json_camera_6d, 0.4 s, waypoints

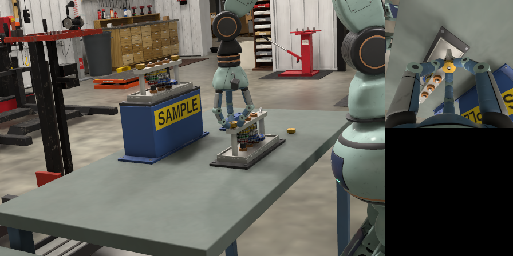R 107 -16 1425, 8 97 23, -90 -3 44, 22, tips 0 -19 146, 17 9 146, -16 10 146. Base. Camera 438, -8 -97 -23
{"arm": {"position": [0.107, -0.016, 1.425], "rotation": [-0.436, 0.245, -0.866, -0.896, -0.031, 0.443], "gripper": 0.022, "thumb": [0.000, -0.019, 0.146], "index": [0.017, 0.009, 0.146], "middle": [-0.016, 0.010, 0.146]}, "base": [0.000, 0.000, 0.000]}

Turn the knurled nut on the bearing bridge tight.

{"arm": {"position": [0.107, -0.017, 1.425], "rotation": [-0.983, 0.117, -0.144, -0.167, -0.213, 0.963], "gripper": 0.007, "thumb": [0.000, -0.007, 0.140], "index": [0.001, 0.002, 0.138], "middle": [-0.002, 0.000, 0.138]}, "base": [0.000, 0.000, 0.000]}
